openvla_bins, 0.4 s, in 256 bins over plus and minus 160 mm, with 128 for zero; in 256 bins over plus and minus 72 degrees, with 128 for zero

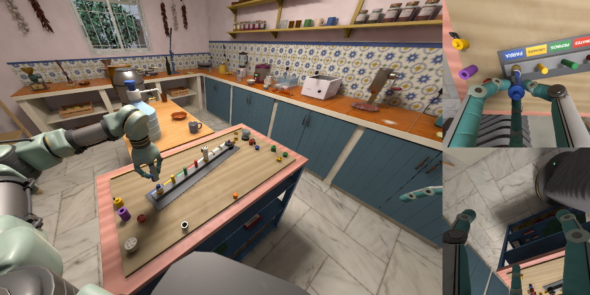R 480 173 303, 0 81 59, -95 -19 26, 142, tips 0 -82 147, 71 41 147, -71 41 147. L -268 109 588, 0 81 59, 36 -55 75, 23, tips 0 20 146, 17 -10 146, -16 -9 147. Base. Head 19 36. Camera 588, 0 -81 -59

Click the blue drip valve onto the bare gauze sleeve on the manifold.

128 128 128 128 128 128 255 128 128 128 128 128 128 128 128 128 128 141 138 128 129 129 14 128 128 128 128 128 128 128 128 128 128 128 128 128 128
